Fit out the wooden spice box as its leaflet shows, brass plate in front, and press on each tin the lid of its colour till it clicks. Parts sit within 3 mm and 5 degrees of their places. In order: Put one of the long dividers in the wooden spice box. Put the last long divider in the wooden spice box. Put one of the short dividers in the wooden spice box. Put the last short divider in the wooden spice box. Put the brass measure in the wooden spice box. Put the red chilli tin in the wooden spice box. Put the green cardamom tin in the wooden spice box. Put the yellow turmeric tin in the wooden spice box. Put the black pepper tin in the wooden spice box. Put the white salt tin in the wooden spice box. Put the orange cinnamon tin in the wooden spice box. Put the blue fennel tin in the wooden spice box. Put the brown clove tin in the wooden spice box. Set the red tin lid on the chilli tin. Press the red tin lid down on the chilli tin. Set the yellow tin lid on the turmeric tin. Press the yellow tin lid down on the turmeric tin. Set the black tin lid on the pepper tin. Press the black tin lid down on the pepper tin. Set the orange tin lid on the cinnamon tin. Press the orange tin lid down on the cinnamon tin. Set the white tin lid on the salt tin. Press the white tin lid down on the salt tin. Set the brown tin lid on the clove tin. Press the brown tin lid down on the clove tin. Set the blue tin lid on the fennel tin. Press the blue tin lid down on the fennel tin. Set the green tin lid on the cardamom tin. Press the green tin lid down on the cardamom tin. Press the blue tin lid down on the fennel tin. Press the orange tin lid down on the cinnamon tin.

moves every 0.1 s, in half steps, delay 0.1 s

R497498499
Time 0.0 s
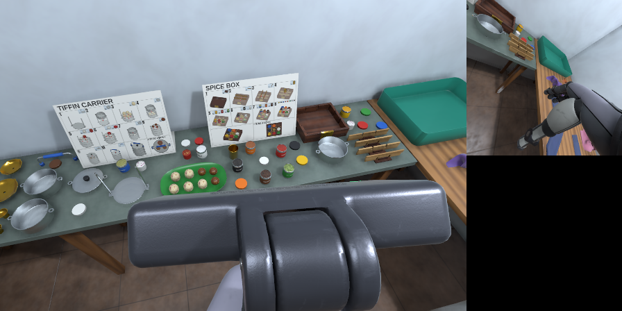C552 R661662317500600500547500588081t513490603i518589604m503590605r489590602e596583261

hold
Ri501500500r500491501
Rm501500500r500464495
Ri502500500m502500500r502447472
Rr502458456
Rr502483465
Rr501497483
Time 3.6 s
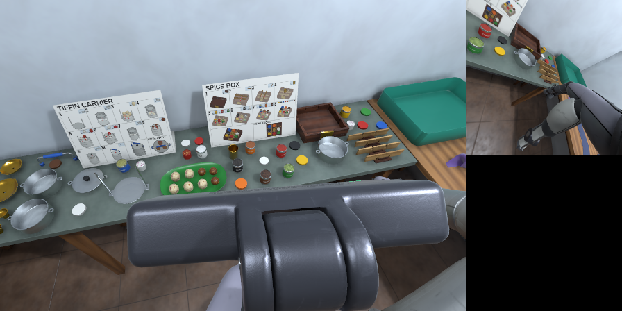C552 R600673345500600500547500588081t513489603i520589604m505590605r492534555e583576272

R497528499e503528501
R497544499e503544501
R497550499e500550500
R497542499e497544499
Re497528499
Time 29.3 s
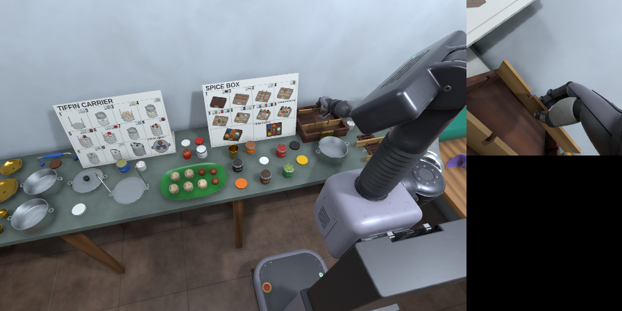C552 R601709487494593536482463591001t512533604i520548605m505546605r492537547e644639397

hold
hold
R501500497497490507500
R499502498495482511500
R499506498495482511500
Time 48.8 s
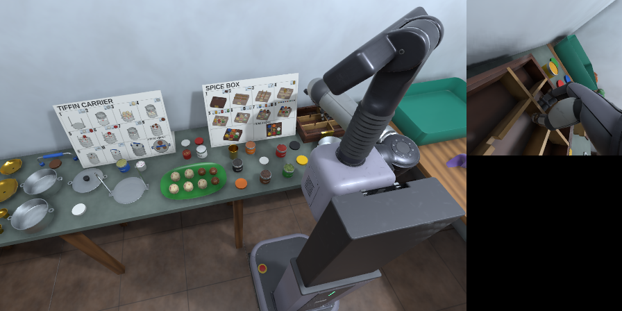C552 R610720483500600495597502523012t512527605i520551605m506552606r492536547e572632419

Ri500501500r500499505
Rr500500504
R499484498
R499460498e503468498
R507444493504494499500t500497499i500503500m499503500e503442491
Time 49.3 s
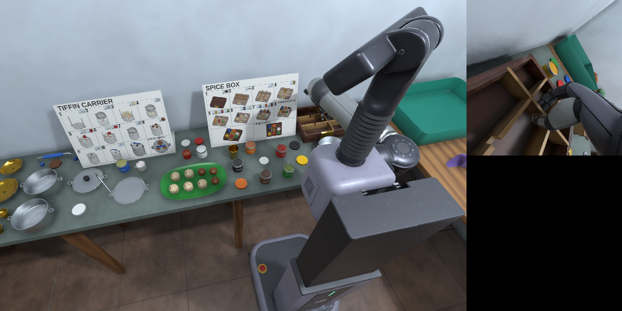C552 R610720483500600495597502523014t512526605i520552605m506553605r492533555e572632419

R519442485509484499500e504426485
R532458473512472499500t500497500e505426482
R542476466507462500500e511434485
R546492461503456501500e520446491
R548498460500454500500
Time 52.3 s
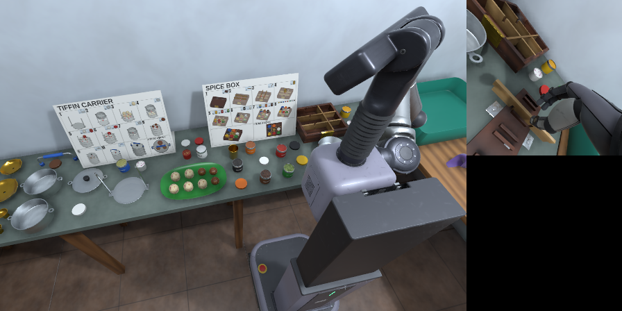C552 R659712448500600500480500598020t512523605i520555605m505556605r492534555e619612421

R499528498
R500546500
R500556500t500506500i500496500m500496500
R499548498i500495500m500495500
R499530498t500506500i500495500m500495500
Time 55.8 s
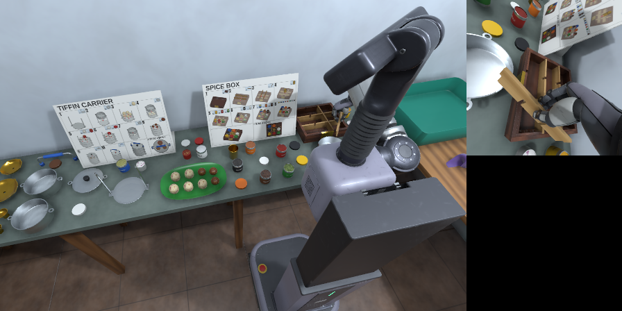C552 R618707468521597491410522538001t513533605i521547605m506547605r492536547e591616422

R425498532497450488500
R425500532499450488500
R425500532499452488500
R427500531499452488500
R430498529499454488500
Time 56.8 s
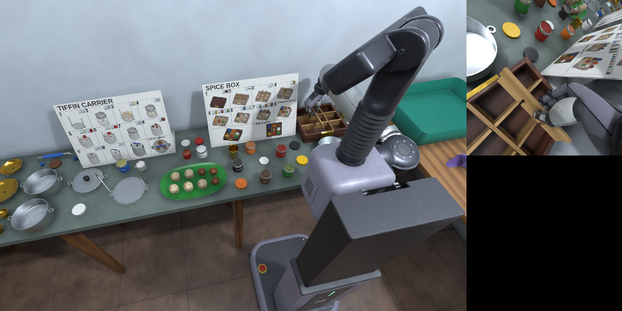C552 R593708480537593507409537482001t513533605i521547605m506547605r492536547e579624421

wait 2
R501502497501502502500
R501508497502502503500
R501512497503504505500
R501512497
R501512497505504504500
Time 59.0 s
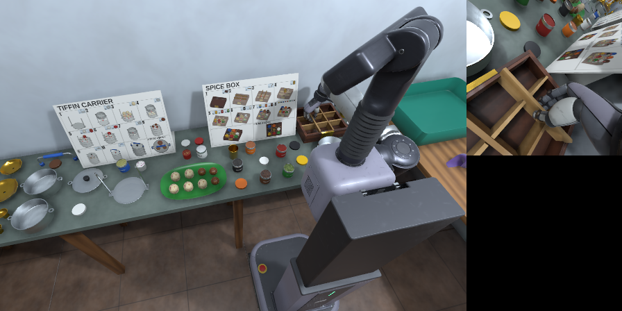C552 R593717480527596508406528483001t513533605i520546605m505547605r492536547e584629424

R507508500493500543500
R506508501493500539500
R504508499
R502508499
R501508497
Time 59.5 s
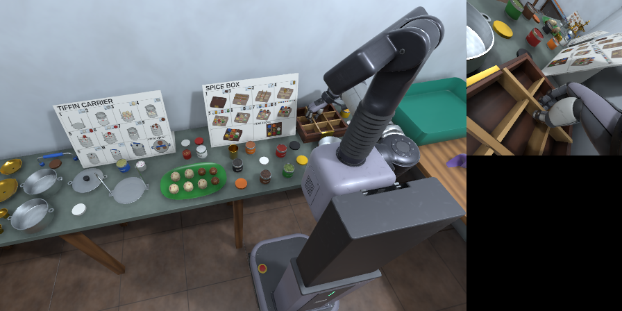C552 R593719480501600502402501482001t513533605i520546605m505547605r492536547e597635428

R498506497t501509497i499496498m499496498
R499502498t500502500i500499500m500499500
R499498498t500499500i500501500m500501500
R499496498t500498500i500502500m500502500
R499496498t500497500i500504500m500503500
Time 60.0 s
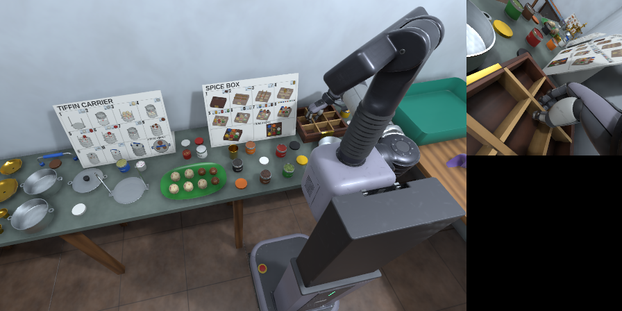C552 R593720480498600502402498482003t513531605i521547606m505548605r492536547e598636428

Rt500495500i500505500m500505500r500500501
Rm500503500r500499504
Ri499502500r500498505
Rr500498505
Rr500499505
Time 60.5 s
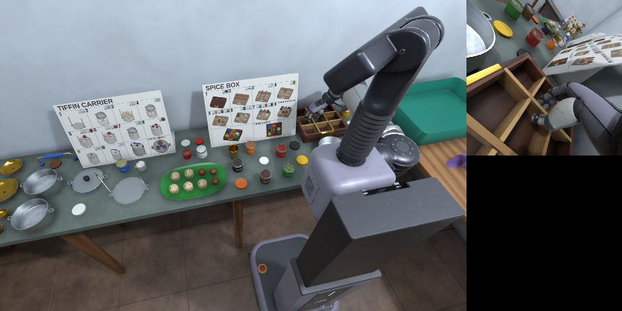C552 R593720480498600502402498482014t513526605i520553605m505552605r492534550e598636428

hold
R499480498
R499456498
R499452498e511456498
R498466497e525460497
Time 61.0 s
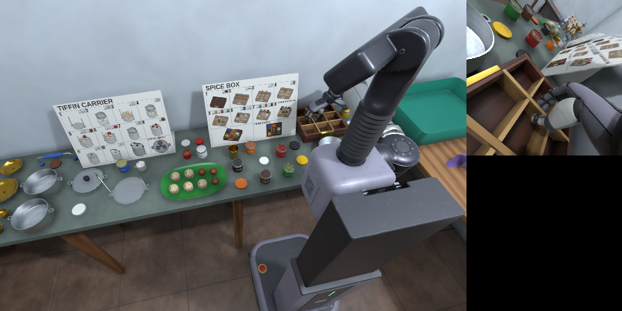C552 R593718480498600502402498482014t513526605i520553605m505552605r492533555e597634427

Rr500500501e544472501
Re550480499
Re553486500
Re552490498
R488486486499504498500t500491500i500508500m500509500e534470494
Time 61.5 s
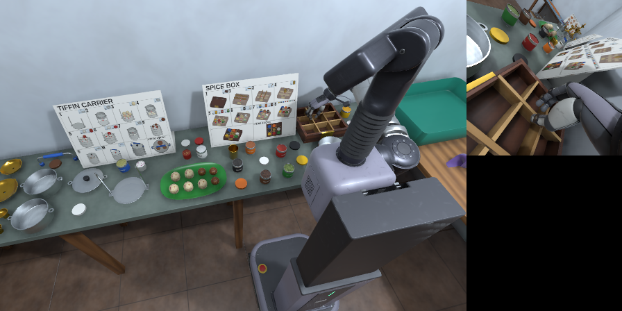C552 R593714480498600502402498482014t513526605i520553605m505552605r492533556e605628427

R474470465498510497500t500483500i500517500m500517500e513436484
R452464436498516497500t500482499i500518500m500518500e492406474
R432470408498522497500e485394464
R419482393499526498500
R412490388499530498500
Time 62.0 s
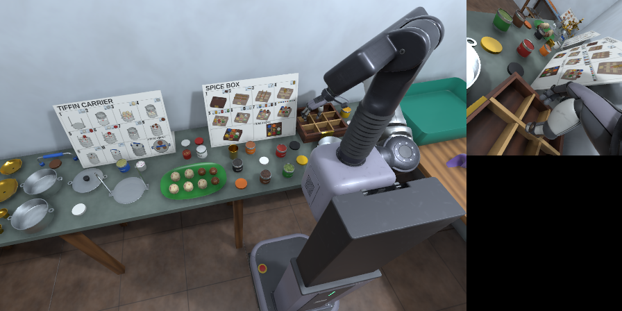C552 R587710472499600501400499490050t513508604i520571606m505571605r492533556e608615424

R405494396498530501500
R394494405497532499500
R383496420498532501500e492470481
R372496437499532498500e493488493
R371498453500528500500e502508506
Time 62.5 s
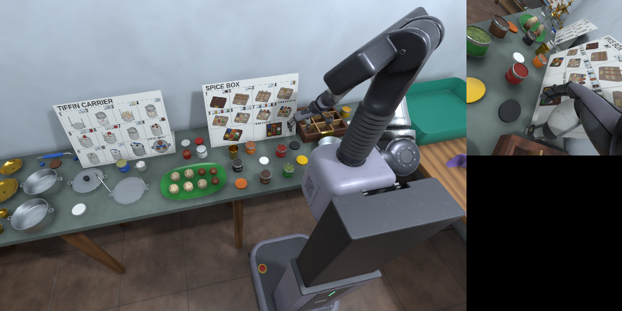C552 R567708452500600500401500512053t513506604i520572605m505572605r492533556e605601417

R379500464500526500500e525536522
R384502468500522500500e567582541
R382498472499524498500e570612549
R376494478500528500500e529614546
R368492481501532502500e472590534
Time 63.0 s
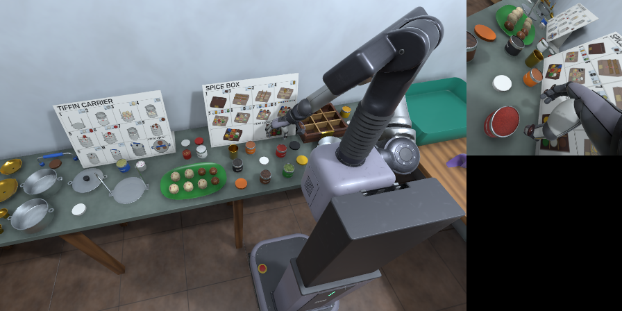C552 R541709443501600499405501530053t513506604i520572605m505572605r492533556e611611422

R360494477502532503500
R357496472502530503500
R360496469501530502500
R372498469501528502500
R386498471501524502500
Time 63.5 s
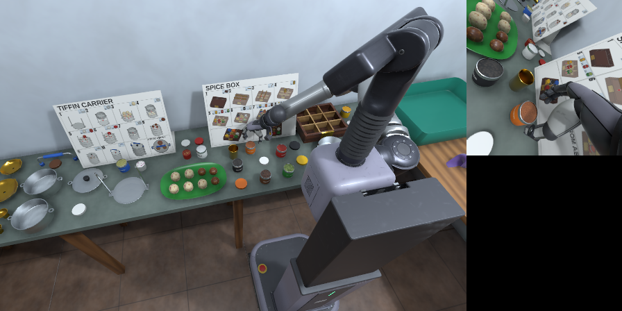C552 R514708438500600499414500550054t513506604i520572605m505572605r492533556e598625426

R408498476503520501500
R427498482503516501500
R455498487
hold
R493498497
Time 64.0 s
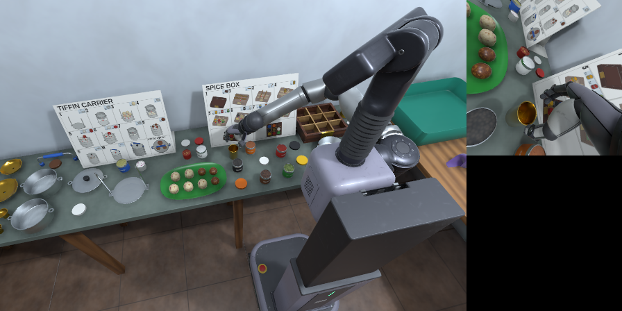C552 R495708434500600500422500562054t513506604i520572605m505572605r492533556e580629423

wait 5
R502500499
hold
hold
R499500498
hold
hold
R502514499
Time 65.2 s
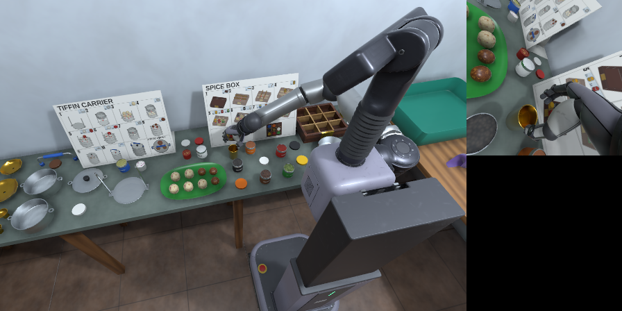C552 R494708434500600500422500562054t513506604i520572605m505572605r492533556e579629422

R506528498
R506546498
R503554498t500506500i500496500m500496500
R502544499t500507500m500495500
R499528498i500495500m500495500
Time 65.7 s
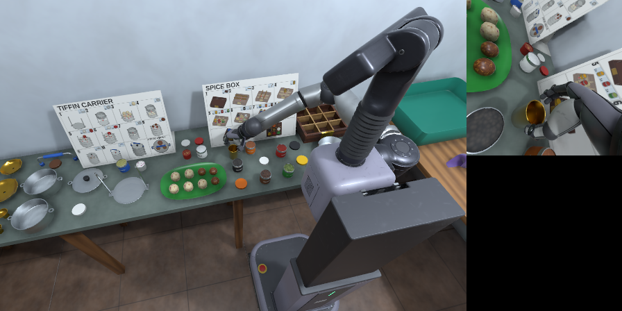C552 R495714434500600500422500562052t513507604i520572605m505571605r492533556e579633422

R500512500t500505500i500495500m500495500
Rt500499500i500495500m500495500
Ri500495500m500501500
Rt500501500i500499500m500499500
Rt500508500i500499500m500498500r500500499
Rt501513499i500497499m500495499r500500497
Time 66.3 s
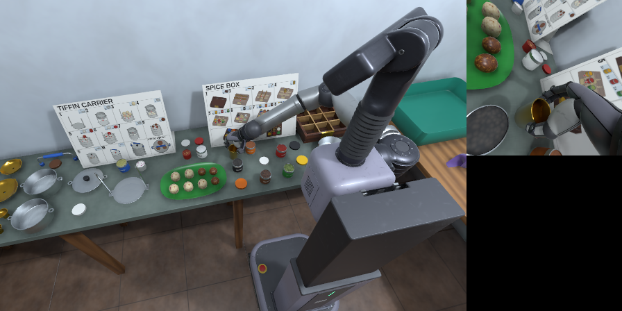C552 R495718434500600500422500562042t513511604i520565606m505566605r492533556e578636422

Rt501513499i499496499m500495499
Rt501512498i499494499m500493498r500500497
hold
Rr500500498
R499490498r500500498
R501476497e507492503
R504450499500502500500m500494499r500500498
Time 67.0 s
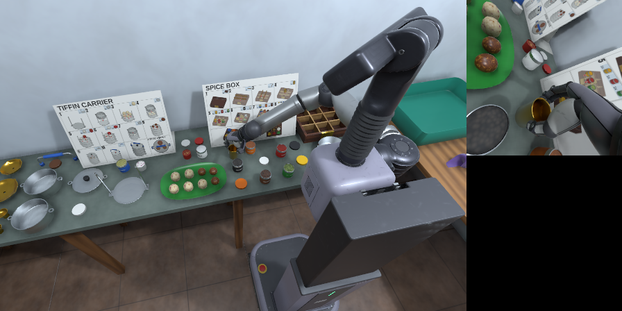C552 R495718434500600500422500562039t513513604i520565605m505565605r492534551e578636422

R513424505500504500500
R535410515498510501500
R562412528500520500500t500512499r500501499
R592428539500530500500
R612448547499536498500e594456511
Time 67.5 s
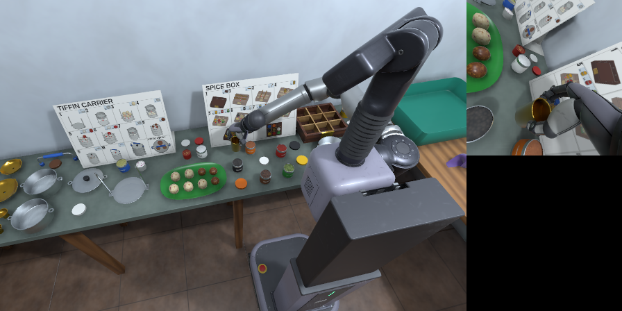C552 R499705436500600500425500566039t513513604i520565605m505565605r492534549e584626424

R624466551499540498500t500512498r500501499
R627478551499542498500
R630486549500542500500
R631490546500542500500
R631494543500542500500e597490489
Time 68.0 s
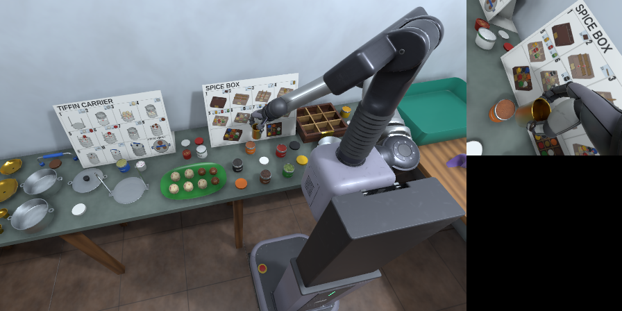C552 R521697445500600500444500583039t513513605i520565605m505565605r492535548e604619425

R631496543499542498500e595496486
R631498543501542497500e594500482
R633498542501542497500
R631500543500542500500
R630500545500542500500
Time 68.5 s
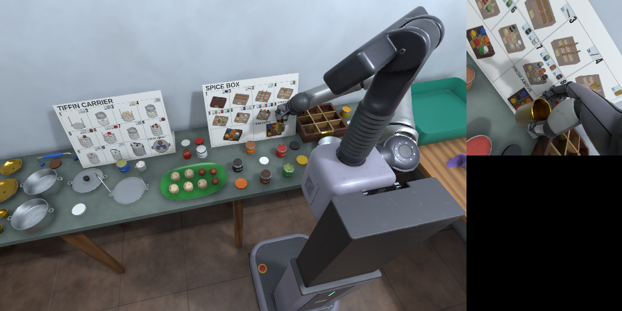C552 R549696455500600500471500596039t513513605i520565605m505565605r492535547e624617422

R628504548500542500500
R627506554501542497500
R623510559501542497500e560520474
R617512565501542497500e547522480
R608514566500540500500
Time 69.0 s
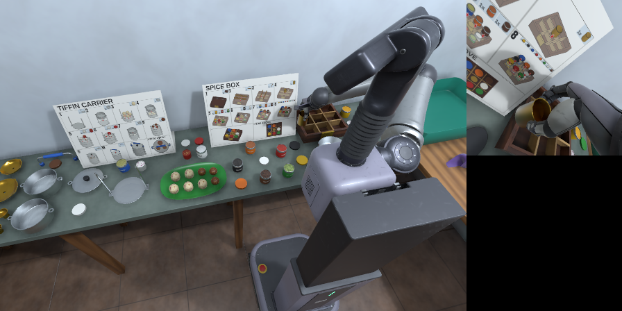C552 R578698466500600500503500600039t513513605i520565605m505565605r492535547e639619416

R597514564500536500500
R582514556500530500500
R567512544501524497500
R546506532502518499500
R526502516
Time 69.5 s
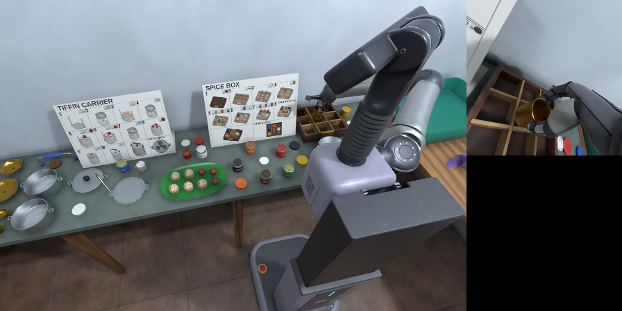C552 R598701479499600499528501596039t513513605i520565605m505565605r492535547e644623414

hold
hold
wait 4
R496496498
hold
hold
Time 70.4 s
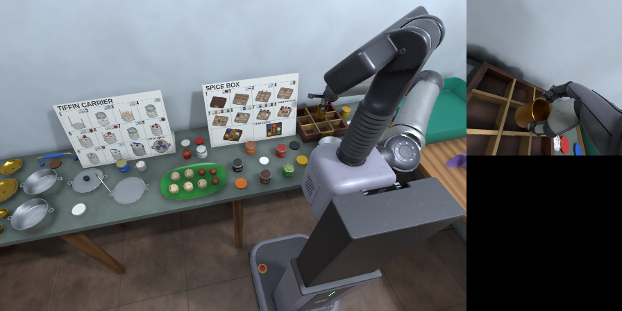C552 R602702481500600500532500595039t513513605i520565605m505565605r492535547e645623414

hold
hold
R498524497
R499550496
R499566496
R498562497
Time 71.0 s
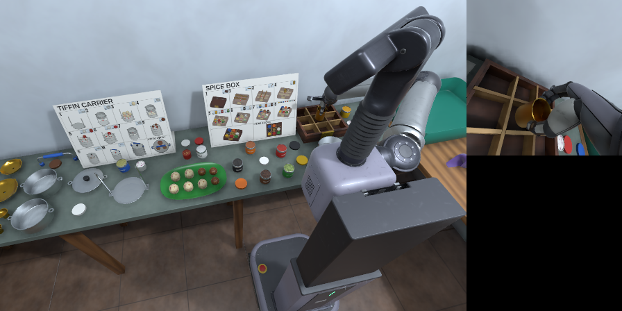C552 R601705481500600500532500595039t513513605i520565605m505565605r492535547e644624415

R498546497500500500500
R498530497
R498516497
hold
hold
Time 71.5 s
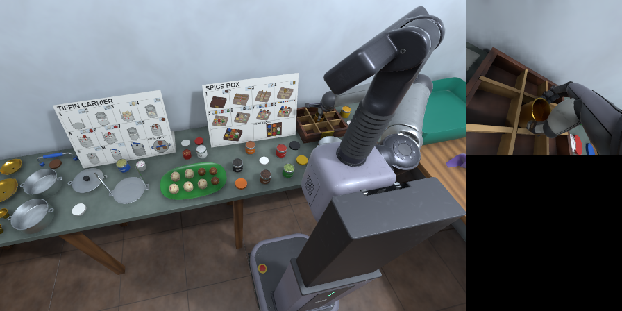C552 R601714481500600500532500595039t513513604i520565605m505565605r492535547e641628417

hold
R499498498
R499494498
hold
R502496499
hold
R500500500
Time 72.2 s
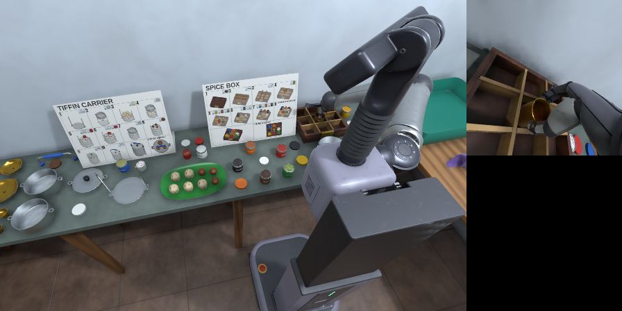C552 R601714481500600500532501595039t513513604i520565605m505565605r492535547e641628417

R499500498
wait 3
R499498498t500506499i500497500m500497499
Rt499500500i500499500m500499500
R499496498t500499500i500501500m500501500
Rt500498500i500503500m500503500
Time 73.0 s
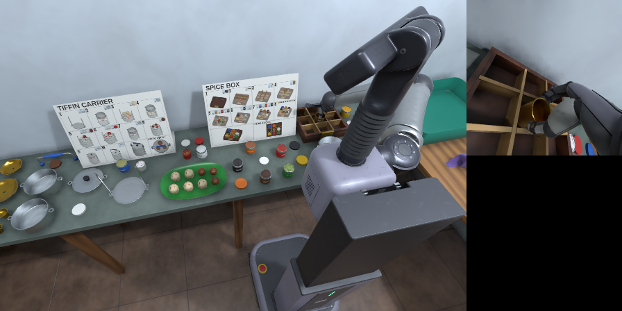C552 R601714481500600500532500595040t512513604i520565605m505566605r492535547e642628417

Rt500497500i500504500m500504500
Rt500496500i500504500m500504500
Rt500497500m500502500r500499502
Rr500499504
R499486498r500499505e507500495
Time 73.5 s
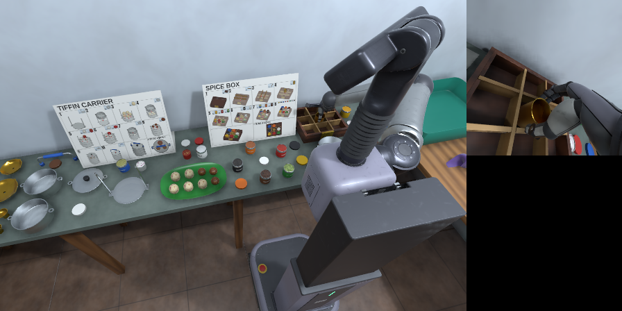C552 R602714481500600500532500595049t512508604i520570605m505571605r492535548e642628417

R499464498r500499505e512488489
R489448491500502500500t500498500i500503500m500503500r500500504e511480488
R473444475500508500500e504476492
R450458455500514500500m500502500
R427480436500520500500
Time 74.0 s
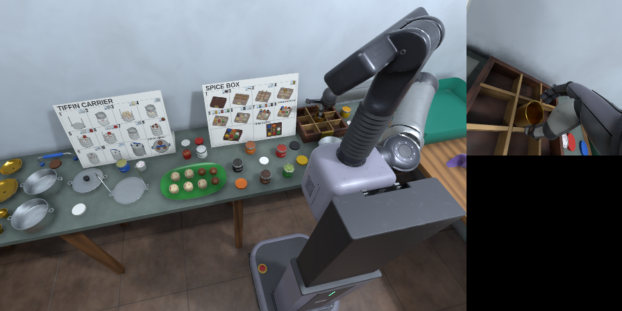C552 R599707479499600500534500594054t512506604i520573605m505573605r492534555e643626416

R413496422499524498500
R405506415499526498500
R404508413500528500500
R404510413500528500500e417508535
R404510413500528500500e409514533
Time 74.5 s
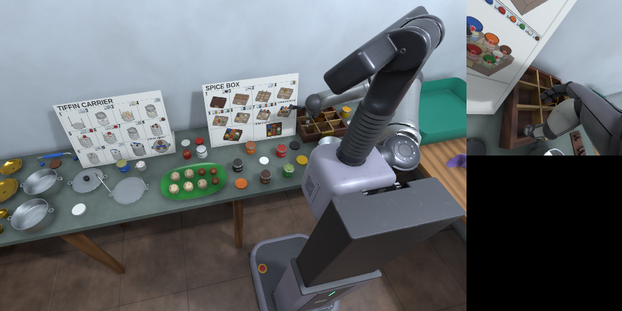C552 R584706465500600500548500588054t512506604i520573605m505573605r492534555e633623420

R403510414500528500500e407518530
R403508414500526500500e396518525
R405508415500526500500e397522519
R411508420500524500500e403522513
R422508428500522500500e411526508
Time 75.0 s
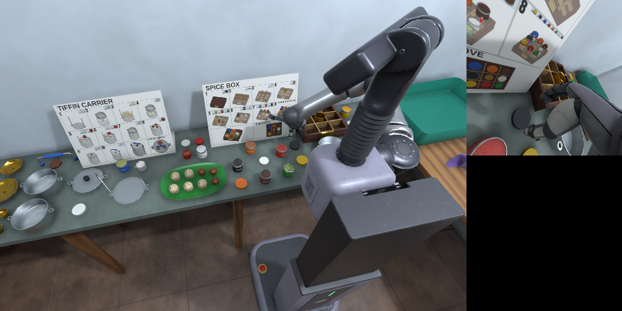C552 R564708447500600500565500576054t512506604i520573605m505573605r492534555e613626426

R434506439499518498500
R446504450500516500500
R461502464500512500500
hold
R492500491
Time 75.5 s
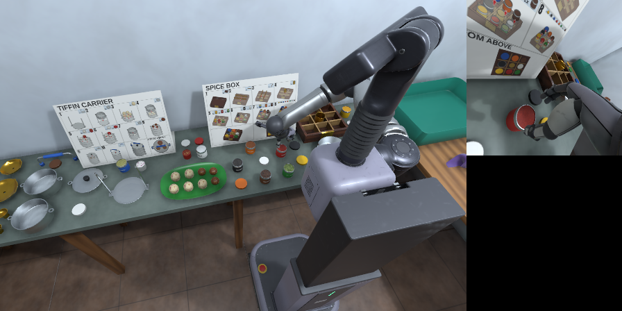C552 R551709435500600500574500567054t512506604i520573605m505573605r492534555e598630427

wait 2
R499500498
hold
R499508498
R500522500
R500538500
